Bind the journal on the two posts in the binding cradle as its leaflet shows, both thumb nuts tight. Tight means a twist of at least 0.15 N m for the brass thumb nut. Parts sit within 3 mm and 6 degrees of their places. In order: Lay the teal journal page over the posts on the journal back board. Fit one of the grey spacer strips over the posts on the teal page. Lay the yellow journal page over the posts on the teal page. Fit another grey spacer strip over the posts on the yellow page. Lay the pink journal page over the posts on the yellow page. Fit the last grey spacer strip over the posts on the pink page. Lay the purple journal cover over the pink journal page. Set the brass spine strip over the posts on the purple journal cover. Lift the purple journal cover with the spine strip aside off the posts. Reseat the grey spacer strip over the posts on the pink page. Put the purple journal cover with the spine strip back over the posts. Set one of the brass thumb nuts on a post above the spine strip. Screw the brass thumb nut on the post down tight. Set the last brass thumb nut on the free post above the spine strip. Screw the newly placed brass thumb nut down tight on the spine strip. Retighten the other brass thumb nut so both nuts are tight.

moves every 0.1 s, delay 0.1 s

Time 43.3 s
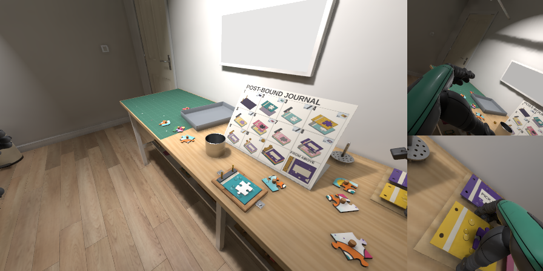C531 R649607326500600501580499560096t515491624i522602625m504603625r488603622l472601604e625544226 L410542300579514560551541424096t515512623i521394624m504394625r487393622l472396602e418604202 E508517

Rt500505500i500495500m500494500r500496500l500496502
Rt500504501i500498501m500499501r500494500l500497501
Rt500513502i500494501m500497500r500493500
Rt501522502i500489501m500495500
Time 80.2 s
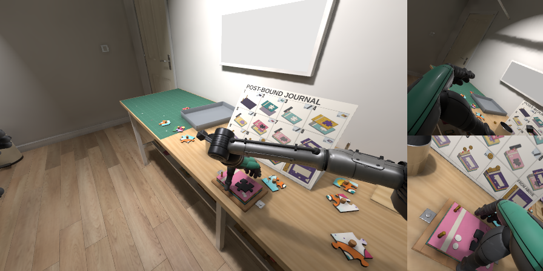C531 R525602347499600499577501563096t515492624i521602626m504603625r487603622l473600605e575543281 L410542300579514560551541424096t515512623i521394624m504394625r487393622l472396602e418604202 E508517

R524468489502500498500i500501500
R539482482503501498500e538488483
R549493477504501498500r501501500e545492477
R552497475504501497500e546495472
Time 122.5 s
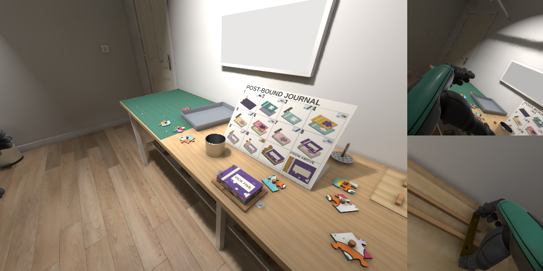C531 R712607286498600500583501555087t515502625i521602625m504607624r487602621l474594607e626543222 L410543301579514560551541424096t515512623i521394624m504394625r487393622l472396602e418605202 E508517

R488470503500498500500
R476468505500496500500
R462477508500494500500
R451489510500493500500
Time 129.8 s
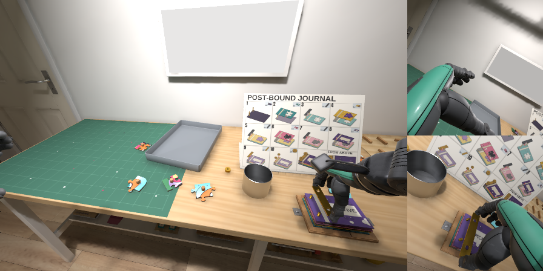C532 R573587315501600498523502597087t515502625i521602625m504607624r487602621l473596606e625534229 L410542300578514561551541425096t515512623i521394624m504394625r487393622l472396602e420604202 E508517

E492502
E469508
E436518
E403527
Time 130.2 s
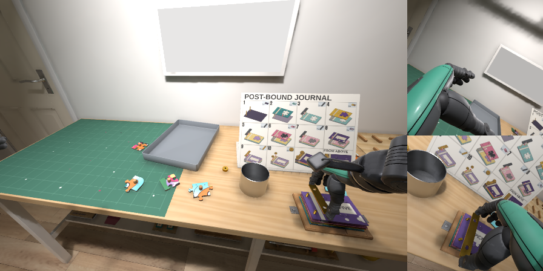C532 R571587317501600498522502598087t515502625i521602625m504607624r487602621l473596606e625534231 L409542299577514562552541425096t515512623i521394624m504394625r487393622l472396602e420604201 E506517

E381533
E374534
E386531
E415523
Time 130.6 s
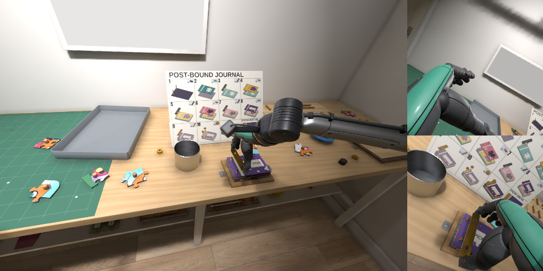C537 R532585337502600498484502599087t515502625i521602625m504607624r487602621l473596606e613533277 L387541261549514586576541450096t515512623i521394624m504394625r487393622l472396602e433602173 E481524

E450514
hold
hold
hold
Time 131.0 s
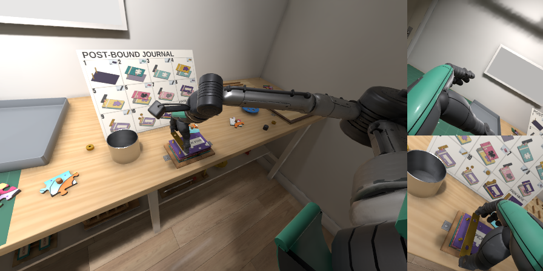C540 R492585341503600499453502588087t515502625i521602625m504607624r487602621l473596606e589532312 L381540222518514597588541478096t515512623i521394624m504394625r487393622l472396602e453602155 E464529

hold
hold
hold
R497503507501500500500
R495507514
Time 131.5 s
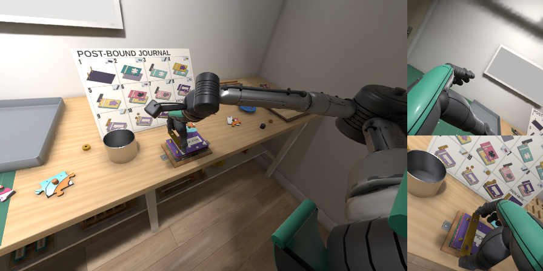C540 R490585341503600499451502587087t515502625i521602625m504607624r487602621l473596606e588532313 L381540220517514598589541479096t515512623i521394624m504394625r487393622l472396602e454602154 E463529

R495512515501500500500
R496515511
R498514505501501501500
R499509501
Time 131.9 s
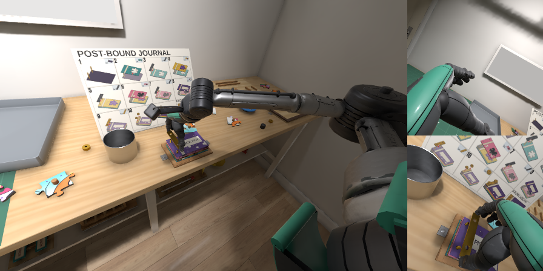C540 R488590347503600500451501587087t515502625i521602625m504607624r487602621l473596606e585533315 L381540220517514598589541479096t515512623i521394624m504394625r487393622l472396602e454602154 E463529

R500505499
hold
hold
hold
R501500501499499501500
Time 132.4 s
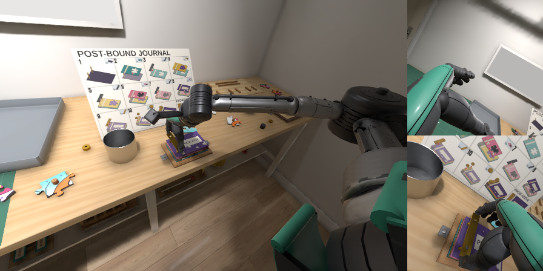C540 R488592347502600501452500588087t515502625i521602625m504607624r487602621l473596606e585534315 L381540220517514598589541479096t515512623i521394624m504394625r487393622l472396602e454602154 E463529

R501501502498498503500
R501502502498499504500
hold
R501502500499500501500
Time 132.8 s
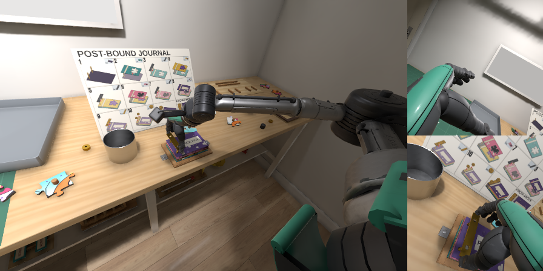C540 R488593348498600499451500587087t515502625i521602625m504607624r487602621l473596606e586535314 L381540220517514598589541479096t515512623i521394624m504394625r487393622l472396602e454602154 E463529

R500504500
R500505500
R500505500
R500505500
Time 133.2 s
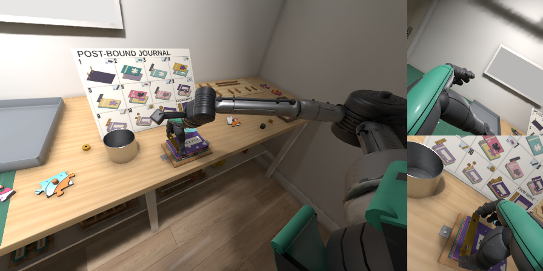C540 R488595348498600498450501587087t515502625i521602625m504607624r487602621l473596606e587535314 L381540220517514598589541479096t515512623i521394624m504394625r487393622l472396602e454602154 E463529

R500506500
R500506500
R500506499
R500498500
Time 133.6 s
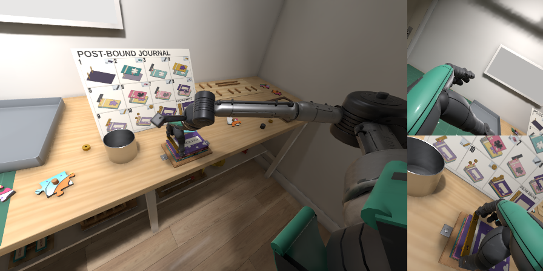C540 R488597348498600498450501587087t515502625i521602625m504607624r487602621l473596606e586536314 L381540220517514598589541479096t515512623i521394624m504394625r487393622l472396602e454602154 E463529

hold
hold
hold
hold
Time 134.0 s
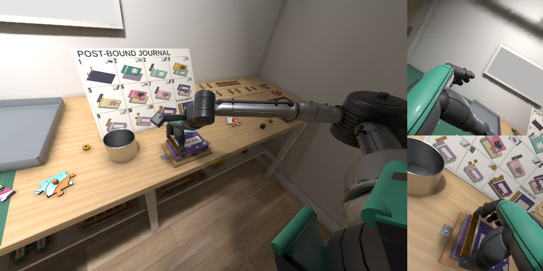C540 R488596348498600498450501587087t515502625i521602625m504607624r487602621l473596606e587536314 L381540220517514598589541479096t515512623i521394624m504394625r487393622l472396602e454602154 E463529

hold
R500500499
R500500498
R500501497
R500503498
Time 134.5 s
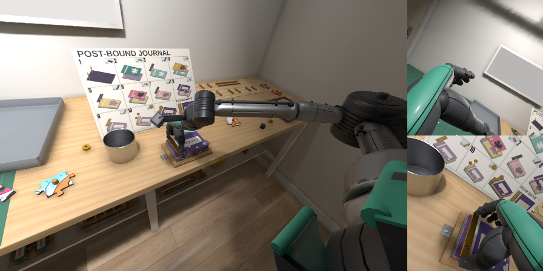C540 R488597347498600498450501587087t515502625i521602625m504607624r487602621l473596606e586536314 L381540220517514598589541479096t515512623i521394624m504394625r487393622l472396602e454602154 E463529

R500505499
R500506500
R500506500
hold
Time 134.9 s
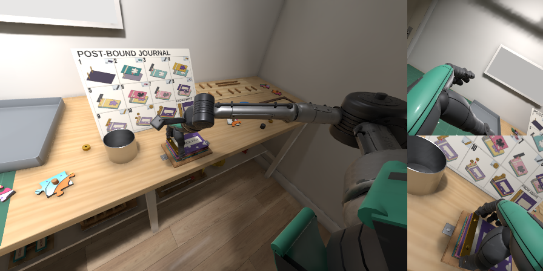C540 R488598347498600498450501587087t515502625i521602625m504607624r487602621l473596606e586536314 L381540220517514598589541479096t515512623i521394624m504394625r487393622l472396602e454602154 E463529

hold
hold
Rt501507500i500493501r500501500
Rt500501500i500499500r500501500l500501500
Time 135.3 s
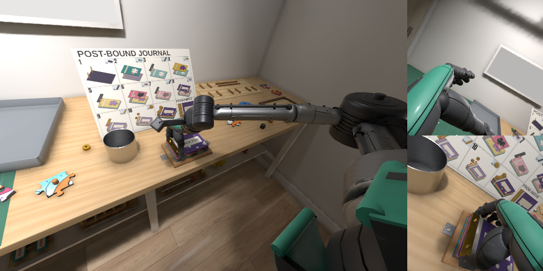C540 R488599347498600498450500587087t515502625i521602625m504607624r487602621l473596606e586536314 L381540220517514598589541479096t515512623i521394624m504394625r487393622l472396602e454602154 E463529

Rt500499500i500501500m500501500
Rt500498500m500502500r500501500l500502499
Rt500498500i500500501m500502500r500502500l500502499
Rt500497500i500502500r500503500l500503499
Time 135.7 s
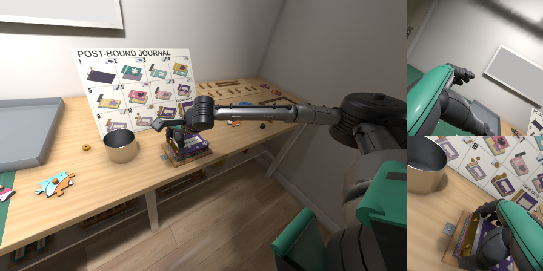C540 R488599347498600498450500587091t514500624i521604625m504608624r487604621l473597606e586536314 L381540220517514598589541479096t515512623i521394624m504394625r487393622l472396602e454602154 E463529

Rt500497500i500503499r500503500l500503499
R500500500t500497500r500503500
Rt500495500i500501500m500499500r500499500l500503499
Rt500494500i500498501m500497501r500497501l499502499
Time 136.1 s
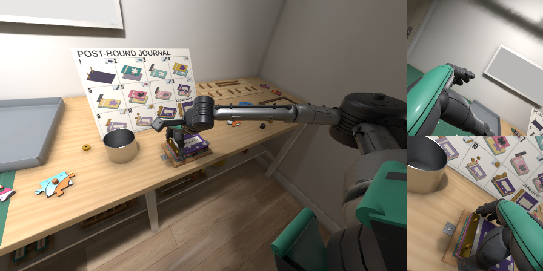C540 R488600347498600498450501587096t514497624i521607624m504609624r487607621l473600605e586536314 L381540220517514598589541479096t515512623i521394624m504394625r487393622l472396602e454602154 E463529

Ri500496502m500495501r500496501
Rt501499500m500495501
R500495500
R500484500
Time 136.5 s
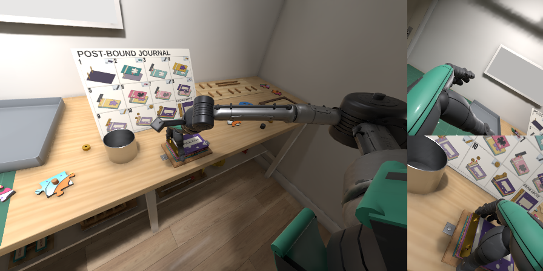C540 R488599347498600498450501587096t514491624i521603625m504604625r487604621l473601604e586536314 L381540220517514598589541479096t515512623i521394624m504394625r487393622l472396602e454602154 E463529

R505475503501501500500
R517471510504504500500
R530476518506507501500
R541484525508509502500
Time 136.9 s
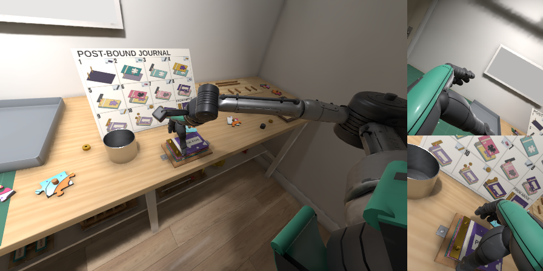C540 R491591349498600500452499588096t515491624i521603625m504603625r487604622l472601604e589535312 L381540220517514598589541479096t515512623i521394624m504394625r487393622l472396602e454602154 E463529

R547492529509510502500
R548495530510510501500
R548495530510511501500
R548495530510511501500
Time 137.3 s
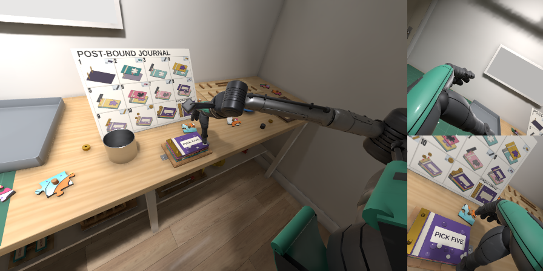C540 R510586361496599513465486593096t515491624i521603625m504603625r487604622l472601604e601538301 L381540220517514598589541479096t515512623i521394624m504394625r487393622l472396602e454602154 E463529

R549495530510511502500e519506475
R548495530509511502500e516507477
R548496530508511501500e512507480 Le501499500
R548496531507511501500
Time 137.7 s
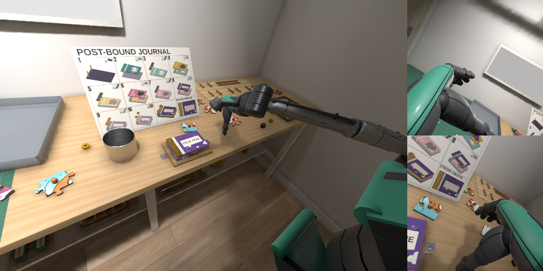C540 R531583373497596527481473594096t515491624i521603625m504603625r487604622l472601604e610539291 L381540220517514598589541479096t515512623i521394624m504394625r487393622l472396602e454602153 E463529

R548498531506511501500
R548503530502511501500
R548502532499511502500
R548505532496512502500
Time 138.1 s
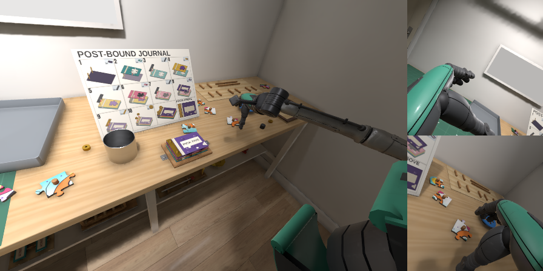C540 R550583387500594534496466594096t515491624i521603625m504603625r487604622l472601604e612541286 L380540220517514598589541479096t515512623i521394624m504394625r487393622l472396602e454602154 E463529

R548507532494512501500
R548508532491511501500
R548509533489511502500
R548510533489512502500
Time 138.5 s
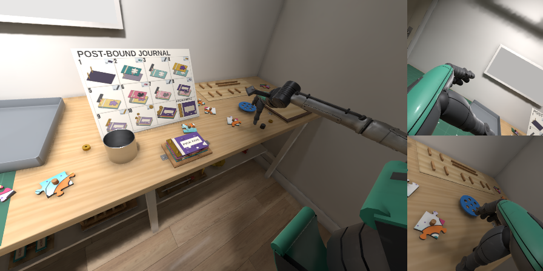C540 R571586400502597525513475596096t515491624i521603625m504603625r487604622l472601604e610539290 L381540220517514598589541479096t515512623i521394624m504394625r487393622l472396602e454602154 E463529

R547510533489512501500
R546510532489511501500
R542509529490510502500
R535509524493508501500e465497532
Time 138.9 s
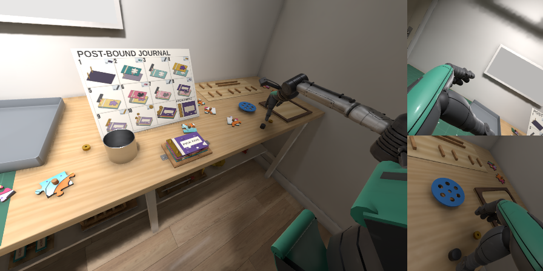C540 R591591413501600508529492595096t515491624i521603625m504603625r487604622l472601604e601538302 L381540220517514598589541479096t515512623i521394624m504394625r487393622l472396602e454602154 E463529

R525509518496505500500
R516506512
R509507505
hold
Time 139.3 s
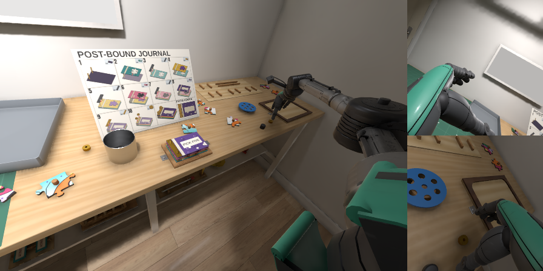C540 R602595420499600500537500593096t515491624i521603625m504603625r487604622l472601604e588538313 L380541220517514598589541479096t515512623i521394624m504394625r487393622l472396602e454602154 E463529

hold
R500500501
hold
hold
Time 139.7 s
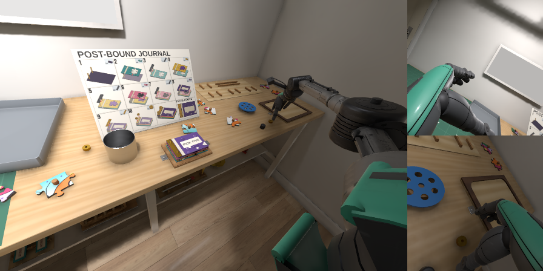C540 R603596421500600500537500593096t515491624i521603625m504603625r487604622l472601604e587539314 L380540220517514598589541479096t515512623i521394624m504394625r487393622l472396602e454602154 E463529

hold
Rt500499500i499500500m500487499r500495501
Rt500498499i497502499m500462489r500473498l501486505
Rt500497499i495502499m501446465r502442475l505455500
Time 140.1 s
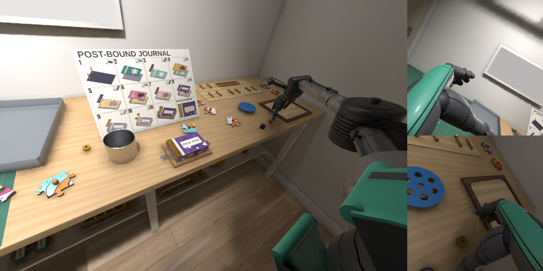C540 R603596421500600500537500593093t515491624i520603625m504595625r487600622l473601604e587539314 L380540220517514598589541479096t515512623i521394624m504394625r487393622l472396602e454602154 E463529

Rt500497499i496502499m502457453r502446454l507440475
Ri497501499m502480462r505468453l505456452
Rr502493471l503484458
Rr500499491l500501481
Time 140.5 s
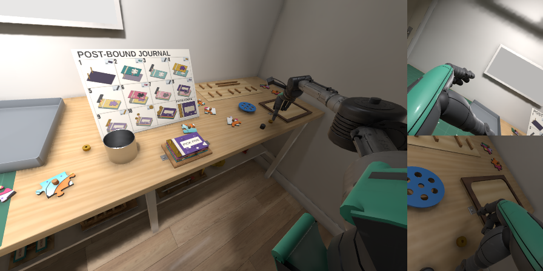C540 R603596421500600500537500593071t515488623i516605624m506544577r490541575l479537572e587539314 L380540220517514598589541479096t515512623i521394624m504394625r487393622l472396602e454602154 E463529

Ri500501500r500500494l501500495
Rl501501496
Rl500501497
Rl500500499
